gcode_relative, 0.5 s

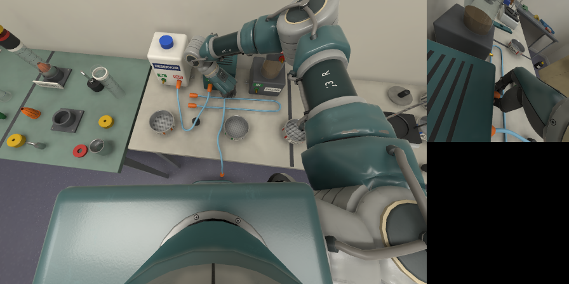R 527 -65 52, 8 -3 -100, -43 -90 0, 12, tips 12 30 125, 23 57 127, 7 59 126, -10 43 56, -22 42 51. Base. Camera 105 -3 639, 31 0 -95, -2 -100 0

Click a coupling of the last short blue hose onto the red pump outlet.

G91 G1 X2.8 Y2.4 Z1.2 A0.0 B0.2 C-0.5 S0.2
M100 (thumb) 5.9 21.7 -25.1
M100 (index) -4.1 -13.6 -11.0
M100 (middle) -0.8 -12.8 -10.6
M100 (ring) 0.1 -0.3 1.2
